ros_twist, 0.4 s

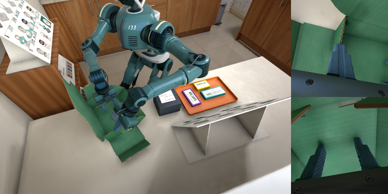R 481 195 20, 4 16 -99, -96 29 0, 51. L 561 352 85, 47 -28 -84, -30 -94 14, 0. Base. Camera 713 687 717, -46 -43 -78, -65 76 -4

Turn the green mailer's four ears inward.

right_twist: {linear: {x: -0.021, y: -0.014, z: 0.195}, angular: {x: 0.00, y: 0.00, z: 0.02}}
right_gripper: {position: 0.056}
left_twist: {linear: {x: -0.016, y: 0.004, z: -0.011}, angular: {x: 0.00, y: 0.00, z: 0.00}}
left_gripper: {position: 0.000}
cmd_vel: {linear: {x: 0.000, y: 0.000}, angular: {z: 0.000}}
